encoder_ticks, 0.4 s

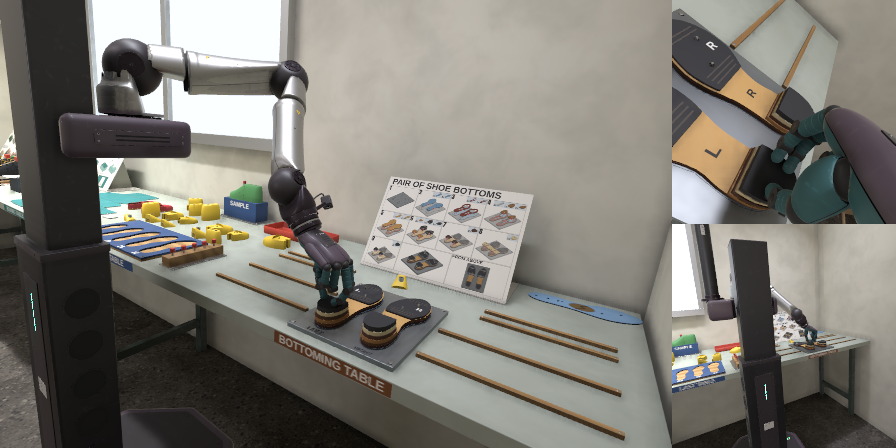R joints 28 88 -48 103 -28 -34 92, 209 -465 67, 1 0 -100, 5 -100 0, 18, tips 15 30 123, 23 65 125, 6 61 124, -10 40 63, -21 39 57. Torso joints 857. Base. Camera -354 -884 378, 78 58 -23, 61 -79 7
2369,3048,1504,3223,1732,1665,3092,18,15,30,123,23,65,125,6,61,124,-10,40,63,-21,39,57,857,0,0,2048

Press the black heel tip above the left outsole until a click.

2366,3033,1503,3235,1724,1669,3087,46,15,12,125,24,83,126,6,83,126,-10,40,63,-21,39,58,856,0,0,2048
